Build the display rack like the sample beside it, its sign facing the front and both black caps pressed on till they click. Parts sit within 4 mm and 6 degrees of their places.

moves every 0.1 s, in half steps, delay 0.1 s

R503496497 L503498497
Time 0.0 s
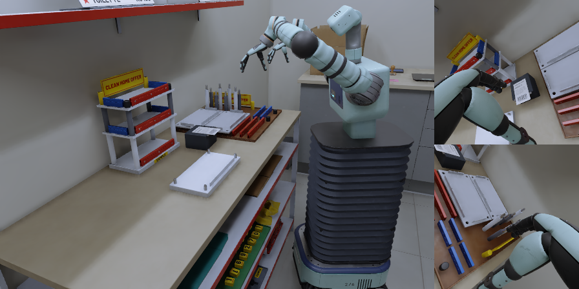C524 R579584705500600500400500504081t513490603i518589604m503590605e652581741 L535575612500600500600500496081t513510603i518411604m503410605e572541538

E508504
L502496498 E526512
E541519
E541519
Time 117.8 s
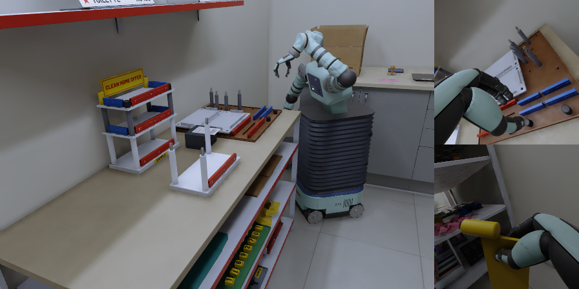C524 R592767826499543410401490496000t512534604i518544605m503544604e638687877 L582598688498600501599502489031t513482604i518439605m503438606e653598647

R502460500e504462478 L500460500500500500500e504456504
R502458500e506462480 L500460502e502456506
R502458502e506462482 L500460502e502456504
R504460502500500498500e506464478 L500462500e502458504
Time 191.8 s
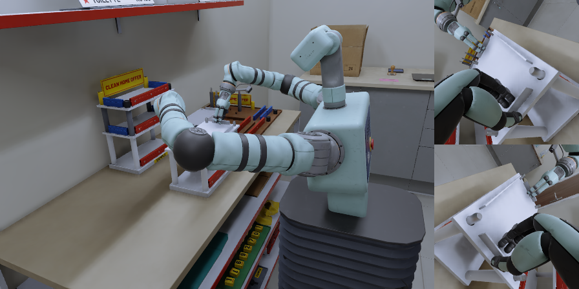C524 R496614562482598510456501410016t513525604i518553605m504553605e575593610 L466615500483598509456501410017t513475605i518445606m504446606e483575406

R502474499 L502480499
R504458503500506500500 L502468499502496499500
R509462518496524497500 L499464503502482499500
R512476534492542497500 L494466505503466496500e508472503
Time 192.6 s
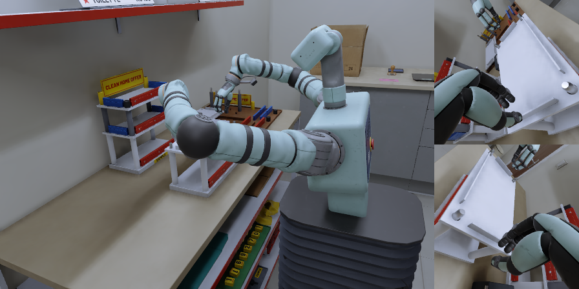C524 R500608572489599509422497437016t513525604i518553605m504553605e584586612 L464606502484599505490504401017t513475605i518446606m504446606e486568406

R508568525496532497500 L488482508504454494500
R506578513497516499500 L490482507502454495500
R504584505500506500500 L490482507502456495500
R503582501500502500500 L492482506503460496500
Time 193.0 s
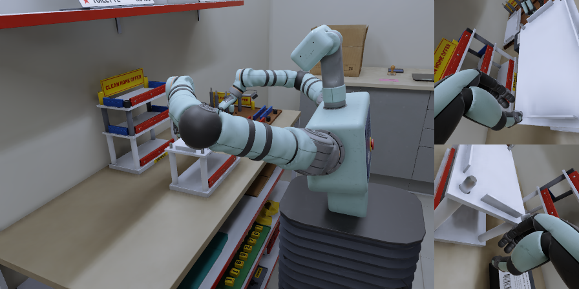C524 R501624578493599508411497455016t513525604i518553605m504553605e591590614 L461603503487599502525505403017t513475605i518446606m504446606e487563407

R501564497 L494486505501468497500
R503544496 L496490502502480499500
R504522498 L500494500502490499500
R501504497
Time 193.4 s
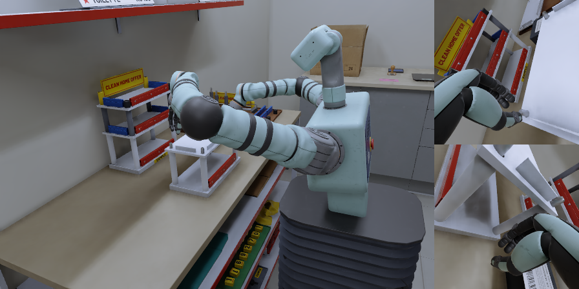C524 R501638578493599508411497455016t513525604i518553605m504553605e592597614 L459600505489599501545506411017t513475605i518446606m504446606e488559410

hold
hold
R502496499
B501495498
B502487495
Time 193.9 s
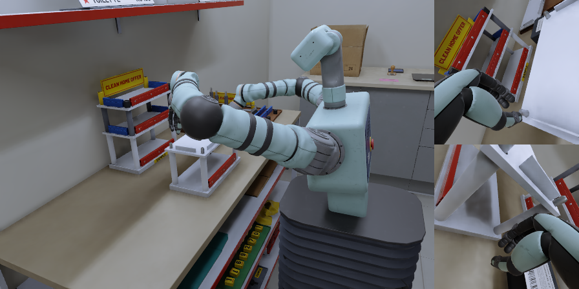C524 R501638577493599508411497455016t513525604i518553605m504553605e592597614 L459600505489599501545506411017t513475605i518446606m504446606e488559410

B503477492
B505468489
B506460486
B507453483
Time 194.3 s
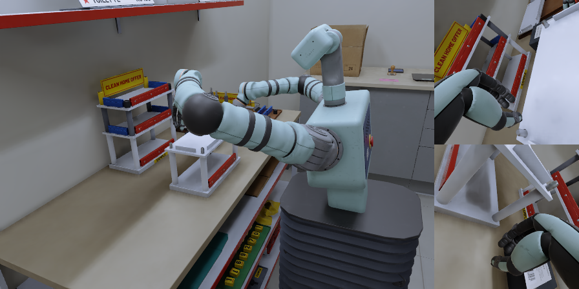C524 R506638588493599509410497457016t513525604i518553605m504553605e598597623 L462601516489599502543506410017t513475605i518446606m504446606e489559422

B507446481
B508441479
B509438478
B509435477
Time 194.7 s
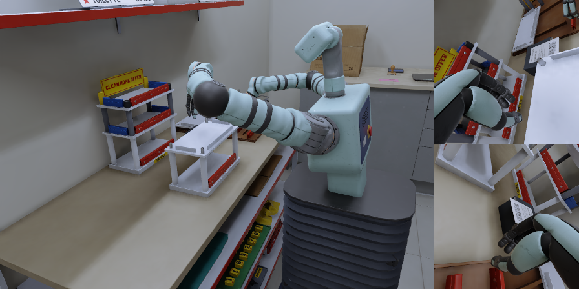C524 R520638616493599509407497462016t513525604i518553605m504553605e614597645 L472601546489599502538506408017t513475605i518446606m504446606e494559451

B509433476
B509434476
B509436477
B508438478
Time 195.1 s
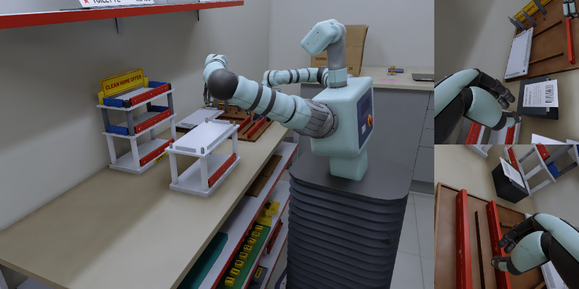C524 R540638650494599509405497469016t513525604i518553605m504553605e635597671 L488601584489599502531506405017t513475605i518446606m504446606e501559486

B508442479
B507448481
B506454483
B505461486
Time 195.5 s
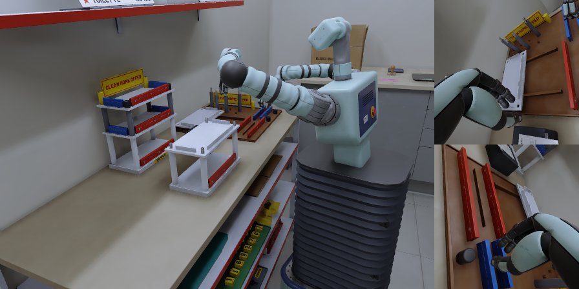C524 R560638678494599509403497475016t513525604i518553605m504553605e656597693 L504600616489599503525506403017t513475605i518446606m504446606e511559517

B505470489
B504479492
B502488496
hold
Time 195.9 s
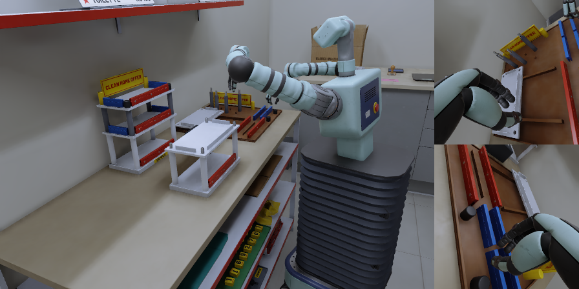C524 R572638693495599509402497479016t513525604i518553605m504553605e668597704 L513600633489599503521506402017t513475605i518446606m504446606e516559533

hold
hold
hold
hold
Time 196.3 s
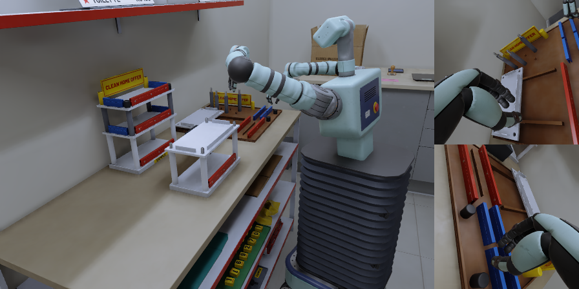C524 R572638692495599510402497479016t513525604i518553605m504553605e669597705 L513600632490599504521506402017t513475605i518446606m504446606e517559534

hold
hold
hold
R494498505500510500500t500499500i500501500m500501500 Lt500501500i500499500
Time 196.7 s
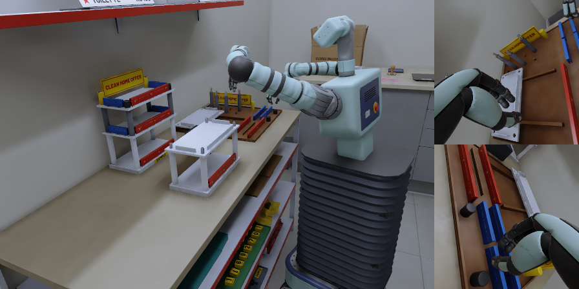C524 R572638693495599509402497479016t513525604i518553605m504553605e669597705 L513601633490599504521506402017t513475605i518446606m504446606e517559535

R485500516497520500500
R475500526494532500500
R467500536493542498500
R466502540493548498500
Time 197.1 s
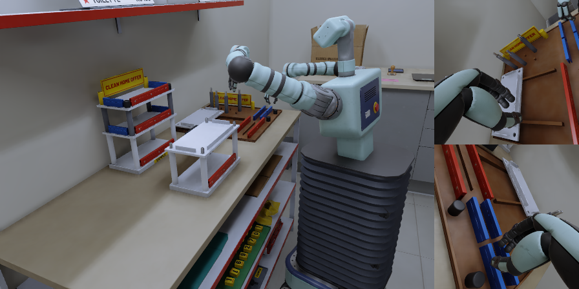C524 R569638696497600508400497494017t513524604i518554605m504554605e666598705 L513600633490599504521506402018t513476605i518445606m504446606e517559534

R464502541494548500500
R464502538494548500500
R469504534494544500500
R480514522496528501500
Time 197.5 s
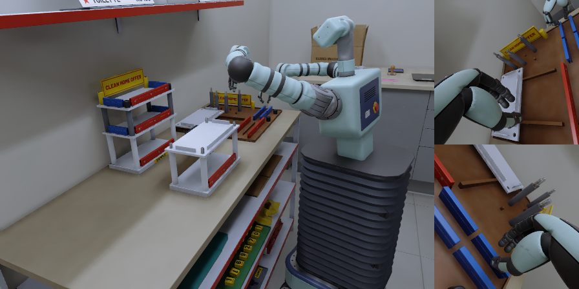C524 R561640706500600502405500530018t513524604i518554605m504554605e657599705 L513600633490599504521506402018t513476605i518445606m504446606e517559534

R492522509498512501500
R500514503
hold
hold
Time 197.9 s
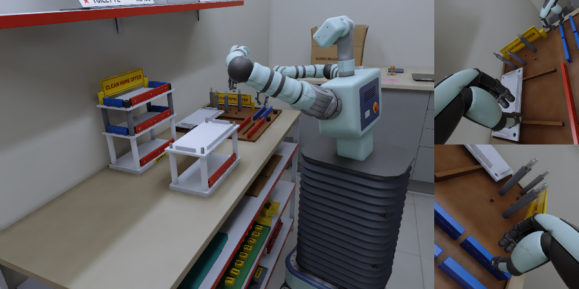C524 R557644709500600500409500543018t513524604i518554605m504554605e653601705 L513601633490599504521506402018t513476605i518445606m504446606e517559534

hold
R502516496502502499500
R503532495
R503532497
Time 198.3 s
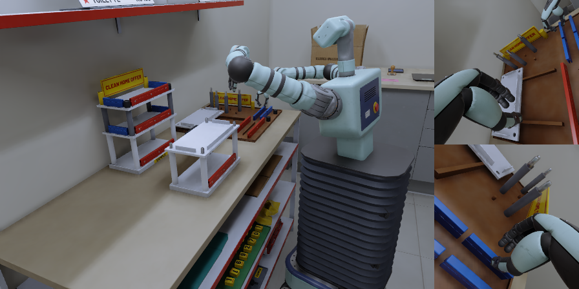C524 R558647709501600500410500543018t513524604i518554605m504554605e653601705 L513600633490599504521506402018t513476605i518445606m504446606e517559534

R503526500
R502512499
hold
hold
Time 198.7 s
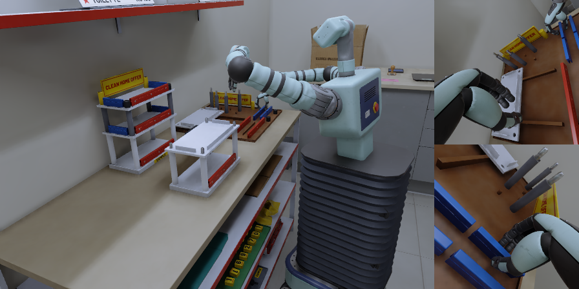C524 R558651709501600500410500543018t513524604i518554605m504554605e653605705 L513600633490599504521506402018t513476605i518445606m504446606e517559534

Rt500505500i500495500m500496500
hold
Rt500505500i500495500m500496500
Rt500505500i500494500m500495500
Rt499500500i500494500
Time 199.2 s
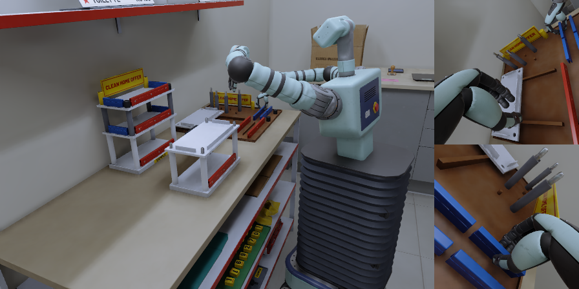C524 R558651709501600500410500543009t513528605i518550606m504550605e653605705 L513600633490599504521506402018t513476605i518445606m504446606e517559534

Rt500499500i500498500m500495500
Rt500504499i500497499m500500499
Rt501511497i500496498m500500499
Rt501513496i500495498
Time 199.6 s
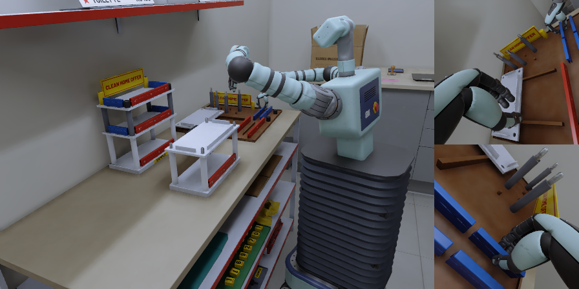C524 R558651709501600500410500543008t513527605i518547606m504548605e653605705 L513600633490599504521506402018t513476605i518445606m504446606e517559534

Rt501511497i499494498m500498500
R502488499m500497499 L508504506500496500500
R502470499t500509498 L515514521502488499500
R510454499500494500500i500492497 L527526540500480497500
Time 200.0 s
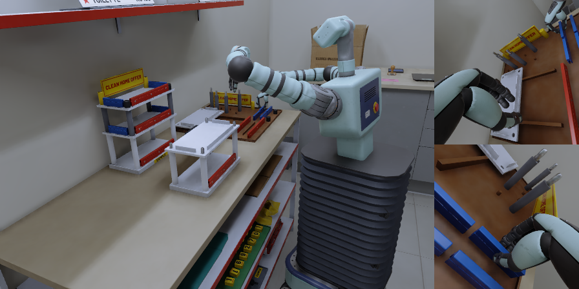C524 R558650709501600500410500543006t513530605i517548606m503549605e653604705 L514602634490599503524506403018t513476605i518445606m504446606e517558535

R524442503500482500500 L540540556500472497500
R533438508498474501500 L546548566500466497500
R539438509498470501500 L550550571502464496500
R539440509500468500500 L548552572502464496500
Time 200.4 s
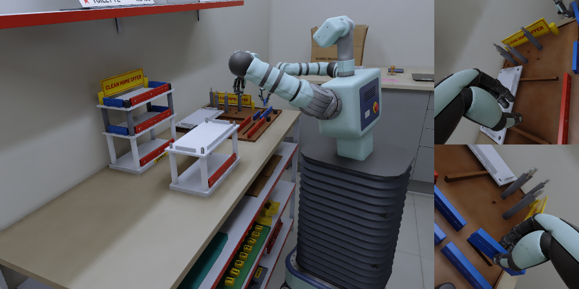C524 R563638710500600500404500530006t512529605i518547606m503549605e658598705 L522611647492600501545504411018t513476605i518445606m504446606e518556551

R538440507500466500500t502510497i499495498 L547552570502464496500
R536442506500466500500 L547552570502464496500
R536444506500470500500 L547552570502464496500
R531452505500474500500 L548550569502464496500
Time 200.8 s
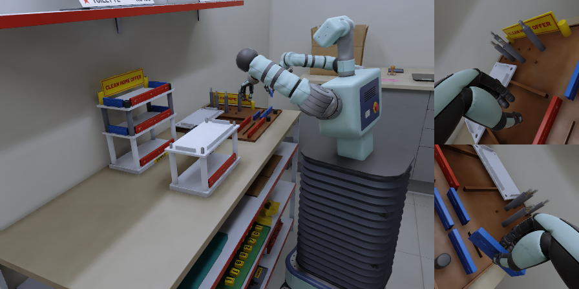C524 R571626712500600501400500505006t513529605i518548606m503549605e666593705 L533624664496600500568503427018t513476605i518445606m504446606e526558575

R520464502500482500500 L547550568503464497500e570532598
R510478499500490500500 L544550567503466497500
R504490499 L544550567502466496500
L536546551502472496500
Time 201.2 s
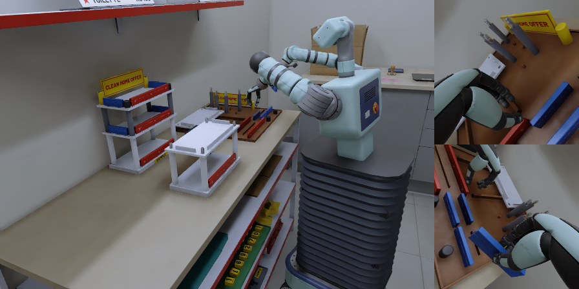C524 R575619713499600500400499493006t513530605i518548606m503549605e669591705 L543636680499600499585501448018t513476605i518445606m504446606e541565597

L519540526502486499500
L508528506503496500500
L502510499503498500500
hold
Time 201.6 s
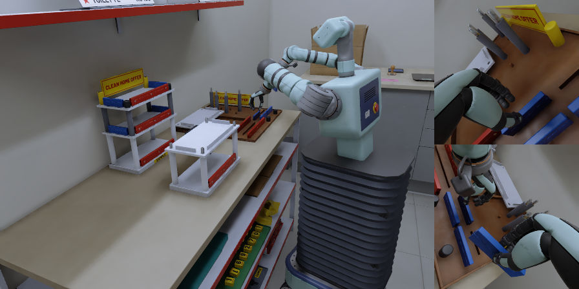C524 R575619713499600500400499493006t513530605i518548606m503549605e669590705 L547644686500600500590500457018t513476605i518445606m504446606e550574606

hold
hold
L499514496
L498530494500502500500
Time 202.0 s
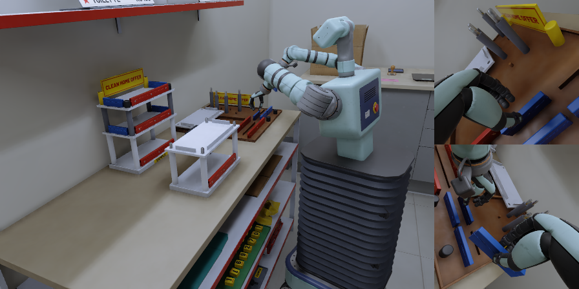C524 R575619713499600500400499493006t513530605i518548606m503549605e669590705 L547644686500600500590500457018t513476605i518445606m504446606e550574606

L499532496
L502524496
R502496496 L502510496
R502496496
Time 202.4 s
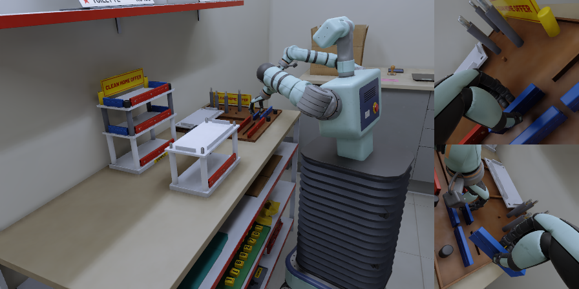C524 R575620713499600500400499493006t513530605i518548606m503549605e669590705 L547651685500600500590500456018t513476605i518445606m504446606e550578607

hold
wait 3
Lt500494500i500507500m500506500
hold
Lt500494500i500507500m500506500
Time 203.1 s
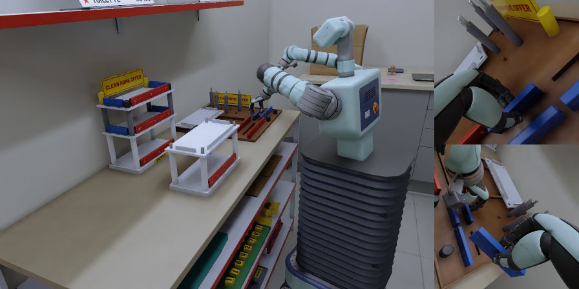C524 R575620713499600500400499493006t513530605i518548606m503549605e669590705 L547651685500600500590500456017t513475605i518446606m504447606e550579607

Lt500494499i500507499m500506499
Lt500498499i500504499m500502499
L500498497t500494498i500504498m500502499
Lt501489496i499506497m500502498
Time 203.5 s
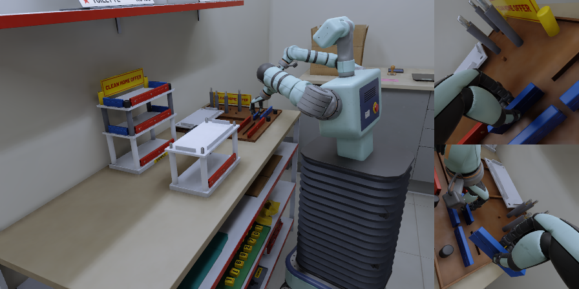C524 R575620713499600500400499493006t513530605i518548606m503549605e669590705 L547651685500600500590500456007t513472605i518452606m504452606e550579607

Lt501489497
L499484496
L498462494i500506498m500503499
L486442480500494500500t501491497
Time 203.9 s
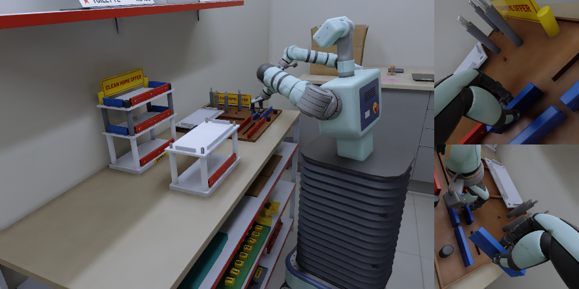C524 R575620713499600500400499493006t513530605i518548606m503549605e669590705 L547650685500600500590500456006t513471605i517452605m504452605e550578607

L464432457500486500500
L448430439500480500500e467438458
L442428431500478500500e467440452
L442428431499478498500e469448451
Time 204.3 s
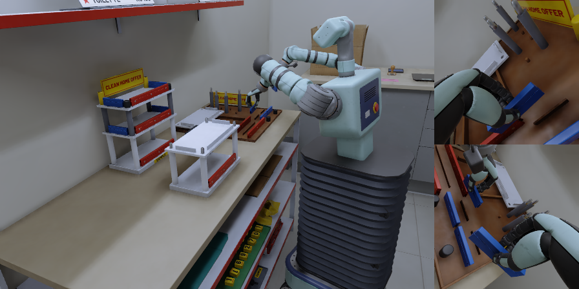C524 R575620713499600500400499493006t513530605i518548606m503549605e669590705 L540637678500600500593500464006t513471604i518452605m503452605e544567600

L440432433499478498500e472454448
L439428434500478500500
L440428433497478500500
L442426431497478500500
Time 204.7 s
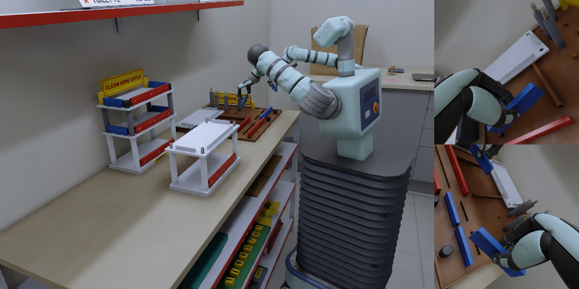C524 R575620713499600500400499493006t513530605i518548606m503549605e669590705 L526622664500600501598500480006t513471604i518452605m503452605e538554587

L442428431498478501500
L440430433498478501500
L441430434500478500500
L449440443500482500500
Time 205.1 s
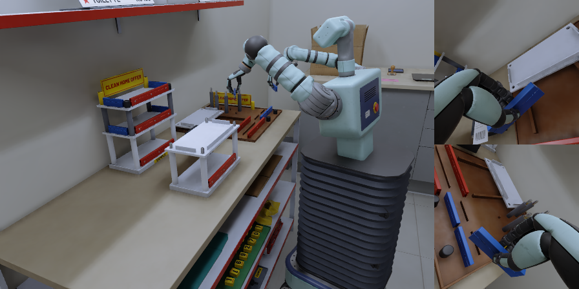C524 R575619713499600500400499493006t513530605i518548606m503549605e669590705 L514607649500600500600500496006t513471604i518452605m503452605e534546574

L464456457498486501500
L478472474498490501500
hold
hold
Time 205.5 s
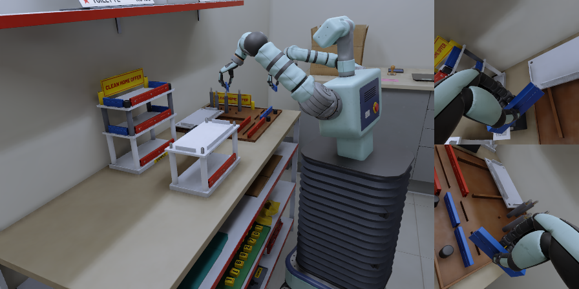C524 R575619713499600500400499493006t513530605i518548606m503549605e669590705 L505597640500600500600500507006t513471604i518452605m503452605e534542567

L502498496
hold
hold
hold
B500500501
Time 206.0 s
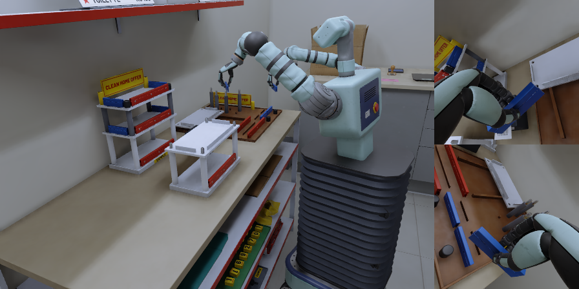C524 R575619713499600500400499493006t513530605i518548606m503549605e669590705 L505597640500600500600500508006t513471604i518452605m503452605e534542567

B500504508
B499512520
B498520534
L492498486 B497527548
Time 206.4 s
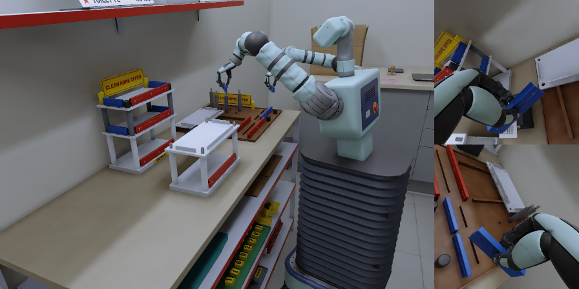C524 R568620709499600500401499489006t513530605i518548606m503549605e664590704 L501597633500600499599501512006t513471604i518452605m503452605e532542562

B496533558
B496538565
B496540570
B495540571
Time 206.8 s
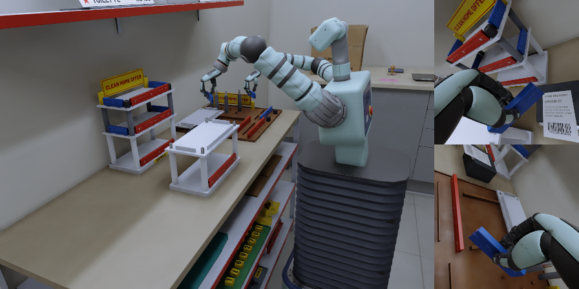C524 R535619679499600500405500470006t513530605i518548606m503549605e633590694 L483597592500600500595500530006t513471604i518452605m503452605e528542532

B495539569
B495536564
B496531556
B497526545
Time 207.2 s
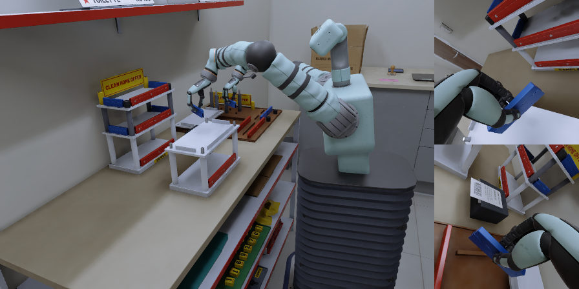C524 R507619641500600500413500451006t513530605i518548606m503549605e599590676 L474597545500600500587500549006t513470604i518452605m503452605e530542495

B498519532
B499510518
hold
hold
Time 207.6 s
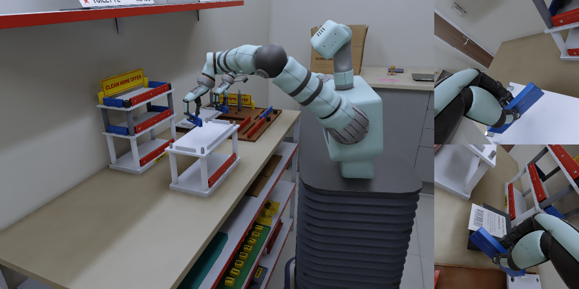C524 R497619623499600501417500444006t513530605i518548606m503549605e584590664 L473597525500600501583500556006t513470604i518452605m503452605e534542477

hold
hold
hold
hold
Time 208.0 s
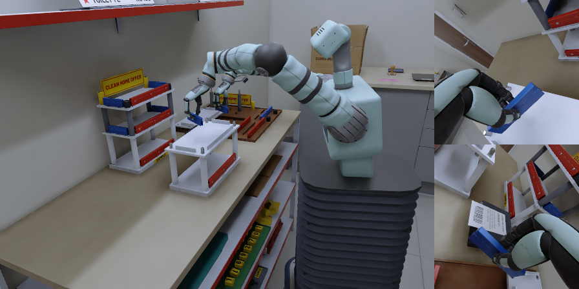C524 R498620626499600500417499444006t513530605i518548606m503549605e584590665 L473597527500600500583500556006t513470604i518452605m503452605e534542478

hold
hold
R502492479500496500500 L500498492500496500500
R501484453500490500500 L498500480500490500500
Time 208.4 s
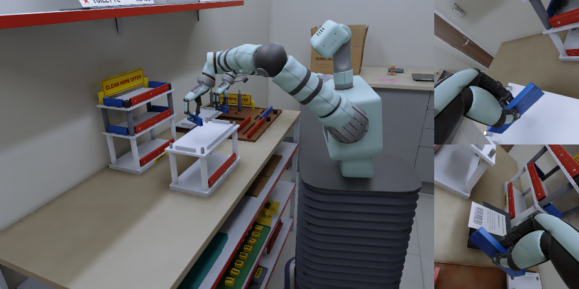C524 R498619625499600500417499444006t513530605i518548606m503549605e583590665 L473597527500600500583500556006t513470604i518452605m503452605e534542477

R500476427500482500500 L494502467500484500500
R499470407500478500500 L492504457498478502500
R499468398502476500500 L491504453498476502500
R501468396500476500500 L491504451498474500500
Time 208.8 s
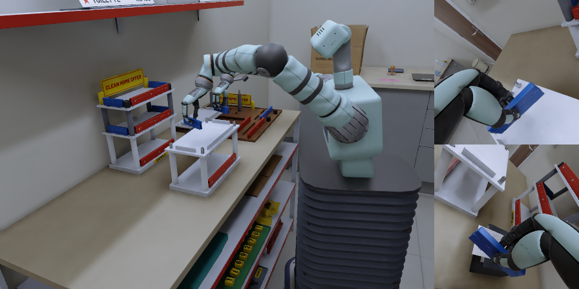C524 R497615608500600500426500433006t513530605i518548606m503549605e576590661 L471598519499600499574501567006t513470604i518452605m503452605e534542476

R501468398500476500500 L491506451498474500500
R501468398500476500500 L491506453498474502500
R501468398500476500500 L491504453498474502500
R499468398498476500500 L491504451498474500500
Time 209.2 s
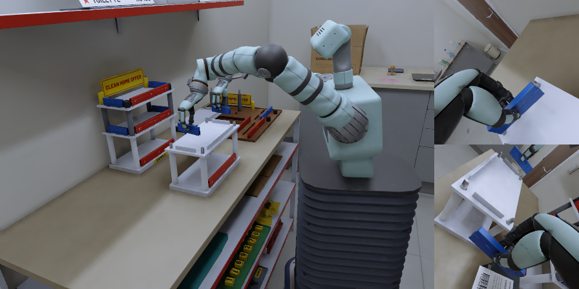C524 R497608585500600501440501420006t513530605i518548606m503549605e563587652 L468600509499600498559502581006t513470604i518452605m503452605e534542475

R500470402498476500500 L491506455498476500500
R501474410500478500500 L493508463498478502500
R503490438500486500500 L498514476
R502508469498494500500 L500516492498496500500
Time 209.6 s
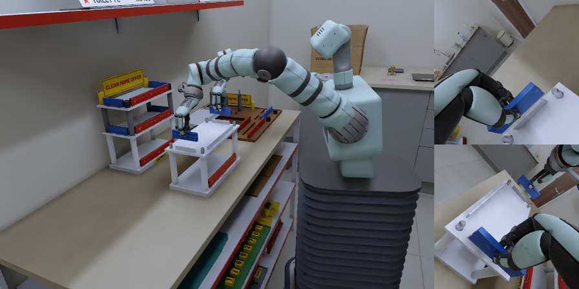C524 R496603565500600501454501411006t513530605i518548606m503549605e551584638 L466603500499600497544503590006t513470604i518452605m503452605e533543474

R504508489 L504510501
R504502499 L505500503
hold
hold
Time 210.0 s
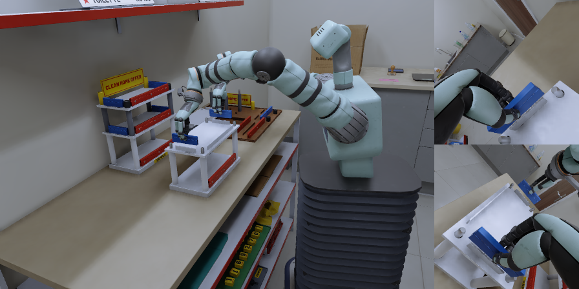C524 R497605562500600500456500410006t513530605i518548606m503549605e550585636 L466605500499600496543504590006t513470604i518452605m503452605e533544474

L502498498
L500502498502500500500
L500504498504500499500
R502500500502500502500 L502506500
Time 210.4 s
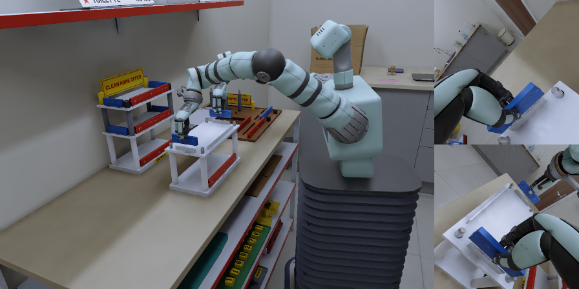C524 R497605562500600500456500410006t513530605i518548606m503549605e550585636 L465606499499600497544503590006t513470604i518452605m503452605e532544474

R502506498505500503500 L504508499
R502508498 L504506499
R502508500 L502506500
R502508502 L502506500
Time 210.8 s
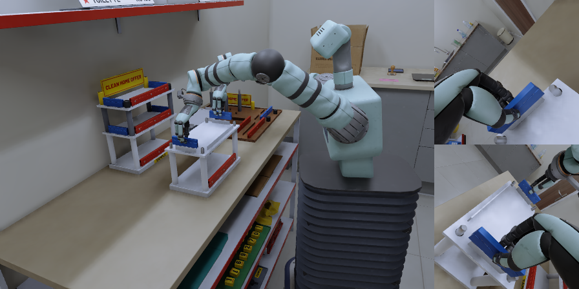C524 R496607562499600502456502410006t513530605i518548606m503549605e549586636 L466608499499600498544502590006t513470604i518452605m503452605e532545474

R502508502 L502506500
R504508499 L504506499
R504508499 L504506499
R502508500 L502506500
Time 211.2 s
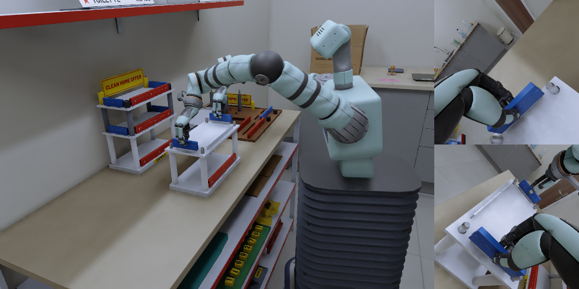C524 R496609562499600502455501410006t513530605i518548606m503549605e550587636 L466610499499600498544502590006t513470604i518452605m503452605e531546474

R502508500 L502506500
R504508499 L504506499
R504506499 L504506499
R502502500 Lm500504498
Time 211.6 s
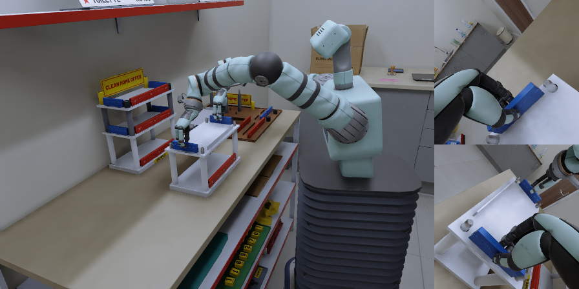C524 R497612562499600502456502410006t513530605i518548606m503549605e550589637 L466612499499600498544502590006t513470604i518452605m503452605e531547474

R502500500t502510496
L502498500
R502498500
hold
